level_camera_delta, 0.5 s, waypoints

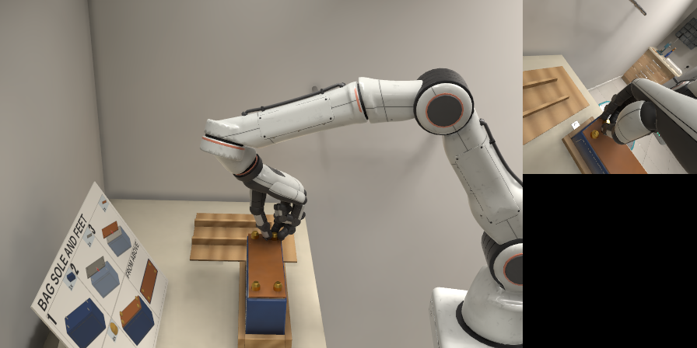R 54 721 1159, -1 100 1, 90 0 44, 6, tips 21 52 176, 34 78 178, 9 82 178, -13 57 86, -30 57 77. Base. Camera 862, 2 45 89, 100 -4 0

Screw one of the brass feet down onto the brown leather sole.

R501499498500382499508t500496499i500505499m500504500r500500500l501500499 B500500500
